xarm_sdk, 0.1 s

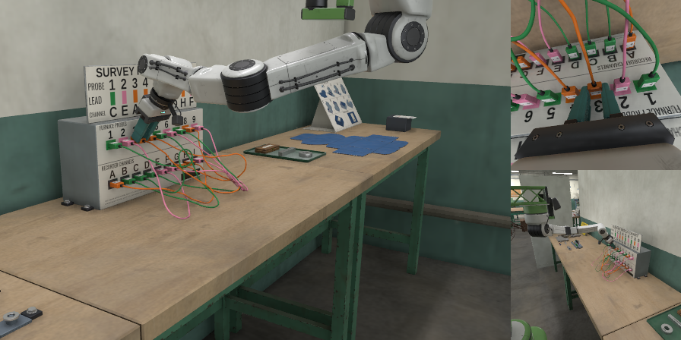R 991 142 189, 58 1 -82, -2 100 0, 24. Base. Camera -16 1195 449, 50 -83 -24, -86 -52 2
arm.set_servo_cartesian([990.7, 142.4, 189.0, 180.0, 35.1, -179.0])
arm.set_gripper_position(215)
base.move(0.0, 0.0, 0.0)

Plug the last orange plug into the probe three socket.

arm.set_servo_cartesian([989.4, 141.9, 189.5, 180.1, 35.3, -179.0])
arm.set_gripper_position(350)
base.move(-0.1, 0.0, 0.0)
